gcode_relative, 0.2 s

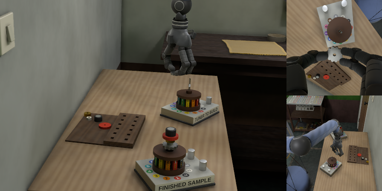R 702 -172 186, 1 0 -100, -60 80 0, 29, tips 0 -27 159, 15 25 160, -15 25 160. Base. Camera 789 1602 718, 2 -94 -33, -100 -3 4

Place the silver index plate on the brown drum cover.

G91 G1 X-35.6 Y-14.5 Z1.0 A0.0 B0.0 C0.3 S13.9
